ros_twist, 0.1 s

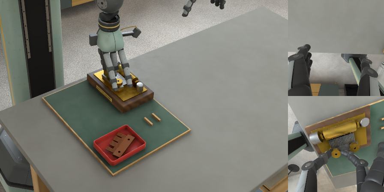R 406 21 82, 4 -1 -100, 98 -17 4, 22, tips 0 -20 145, 23 102 129, 0 19 147, -23 102 129. L 375 417 178, 0 0 -100, 0 -100 0, 126, tips 0 76 145, 23 -74 147, 0 -74 147, -23 -74 147. Base. Camera 1219 -528 830, -57 50 -65, 59 80 8

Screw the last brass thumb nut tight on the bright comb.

right_twist: {linear: {x: 0.000, y: 0.000, z: 0.000}, angular: {x: 0.01, y: 0.12, z: -2.14}}
right_gripper: {position: 0.005}
right_thumb: {thumb_x: 0.000, thumb_y: 0.037, thumb_z: -0.014}
right_index: {index_x: 0.000, index_y: -0.031, index_z: 0.022}
right_middle: {middle_x: 0.000, middle_y: -0.055, middle_z: -0.024}
right_ring: {ring_x: 0.000, ring_y: -0.027, ring_z: 0.027}
left_twist: {linear: {x: 0.000, y: 0.000, z: 0.000}, angular: {x: 0.00, y: 0.00, z: 0.00}}
left_gripper: {position: 0.126}
left_thumb: {thumb_x: 0.000, thumb_y: 0.000, thumb_z: 0.000}
left_index: {index_x: 0.000, index_y: 0.000, index_z: 0.000}
left_middle: {middle_x: 0.000, middle_y: 0.000, middle_z: 0.000}
left_ring: {ring_x: 0.000, ring_y: 0.000, ring_z: 0.000}
cmd_vel: {linear: {x: 0.000, y: 0.000}, angular: {z: 0.00}}
